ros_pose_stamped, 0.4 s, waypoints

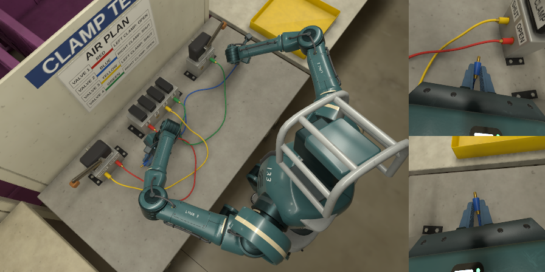R 532 -454 66, 12 -64 -76, -98 -20 1, 14. L 535 215 62, 17 63 -76, 96 -26 0, 14. Base. Camera 145 322 1213, 22 -27 -94, -79 -62 -1
right_pose: {position: {x: 0.5318, y: -0.4540, z: 0.0655}, orientation: {x: 0.725, y: -0.593, z: 0.269, w: 0.223}}
right_gripper: {position: 0.0145}
left_pose: {position: {x: 0.5346, y: 0.2154, z: 0.0622}, orientation: {x: -0.745, y: -0.569, z: -0.276, w: 0.211}}
left_gripper: {position: 0.0141}
base: {forward: 0.0000, left: 0.0000, turn_left: 0.000}

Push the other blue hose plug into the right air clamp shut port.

right_pose: {position: {x: 0.5399, y: -0.3892, z: 0.0849}, orientation: {x: 0.840, y: -0.418, z: 0.310, w: 0.154}}
right_gripper: {position: 0.0003}
left_pose: {position: {x: 0.5416, y: 0.1458, z: 0.0846}, orientation: {x: -0.849, y: -0.400, z: -0.314, w: 0.145}}
left_gripper: {position: 0.0000}
